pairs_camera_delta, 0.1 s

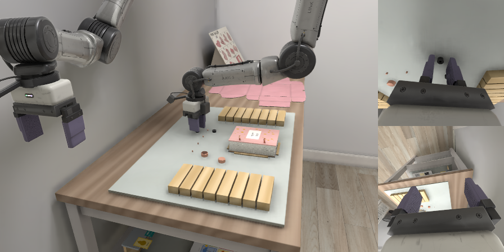R -256 17 544, 6 91 40, -94 -9 34, 94. L 30 -1 1047, 6 92 40, 58 -36 73, 28. Base. Camera 1224, -6 -91 -40

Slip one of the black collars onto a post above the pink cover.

R: position x=+0 y=+0 z=+0 | L: position x=+0 y=+2 z=+1 rotation rx=+0.0 ry=+0.0 rz=+0.0 | base forward=+0 left=+0 turn_left=+0.0
